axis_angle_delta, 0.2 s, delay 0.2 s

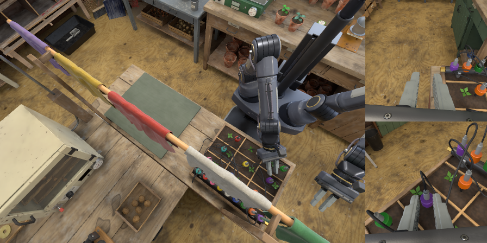R 490 148 178, 50 59 -63, 76 -65 0, 20. L 537 310 271, 85 2 -53, -2 -100 -6, 20. Base. Camera 780 -102 1018, -27 -26 -92, -59 80 -5

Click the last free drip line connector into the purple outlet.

right position: -1.8 -3.2 8.9; rotation: 0.71 -0.70 -0.11 8.5
left position: 0.0 0.0 0.0
base: 0.0 0.0 0.0
